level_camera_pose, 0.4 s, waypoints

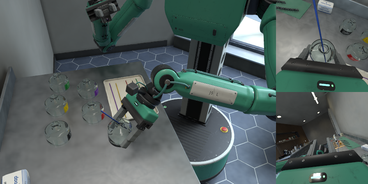R -98 297 768, 28 -31 -91, -90 24 -36, 34. L -56 552 479, -62 70 -35, -48 1 88, 75. Camera 610, 0 63 77, 100 0 0
R476574442528469409410524464034 L486638370438570465452501588075

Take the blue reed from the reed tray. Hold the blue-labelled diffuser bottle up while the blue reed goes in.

L485644355438570465452501587065
